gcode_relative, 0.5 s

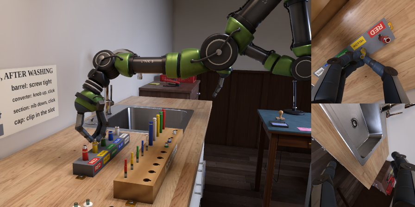R 392 -338 201, 67 -27 -70, 64 -27 72, 126, tips 0 -75 146, 12 74 147, -12 74 147. L 675 302 85, -8 -1 -100, 64 77 -6, 0, tips 0 8 145, 12 -12 146, -12 -3 144. Base. Camera 260 1032 365, 27 -94 -20, -96 -28 2

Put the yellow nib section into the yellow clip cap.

T2 G91 G1 X0.0 Y0.1 Z9.2 A0.0 B-0.6 C0.0 S23.4
T2 M100 (thumb) 0.0 12.2 0.8
T2 M100 (index) 0.0 -9.3 0.2
T2 M100 (middle) 0.0 -14.0 2.0
